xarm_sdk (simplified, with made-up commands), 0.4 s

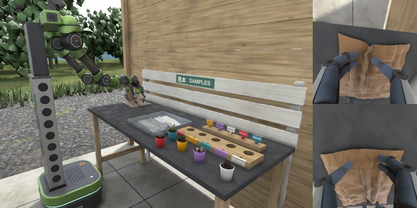R 714 -64 843, 0 0 -100, -100 -1 0, 59, tips 0 -38 145, 12 38 147, -12 37 147. L 707 118 844, 4 0 -100, 100 1 4, 30, tips 0 24 146, 12 -23 147, -12 -23 147. Base. Camera -306 -1740 1320, 57 78 -25, 81 -59 -1
right.set_servo_cartesian([714.3, -64.4, 842.8, -179.9, -0.1, -89.7])
right.set_gripper_position(397)
right.move_thumb(0.0, -38.5, 145.3)
right.move_index(11.5, 37.6, 146.6)
right.move_middle(-11.5, 37.5, 146.9)
left.set_servo_cartesian([707.3, 117.9, 843.6, 177.9, 0.1, 90.8])
left.set_gripper_position(203)
left.move_thumb(0.0, 24.1, 145.6)
left.move_index(11.5, -23.2, 146.6)
left.move_middle(-11.5, -23.1, 146.7)
base.move(0.0, 0.0, 0.0)

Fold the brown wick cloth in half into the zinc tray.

right.set_servo_cartesian([714.0, -64.4, 842.8, -179.9, -0.1, -89.7])
right.set_gripper_position(404)
right.move_thumb(0.0, -39.2, 145.1)
right.move_index(11.5, 37.5, 146.7)
right.move_middle(-11.5, 38.2, 146.9)
left.set_servo_cartesian([690.7, 121.0, 843.9, 171.4, 0.0, 90.8])
left.set_gripper_position(205)
left.move_index(11.5, -23.3, 146.8)
left.move_middle(-11.5, -24.0, 146.9)
